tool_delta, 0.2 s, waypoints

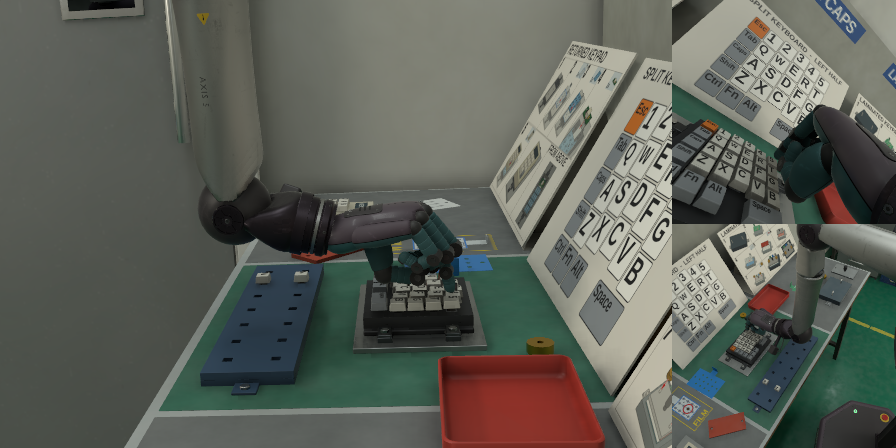R 102 286 867, 61 79 -4, 79 -61 -5, 0, tips 21 44 81, 17 48 124, 6 43 75, -10 40 66, -22 38 60. Base. Camera 341, -1 24 97, 100 5 0

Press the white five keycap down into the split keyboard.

R500489514500500500500t500500500i500500500m500500500r500500500l500500500 B500500500
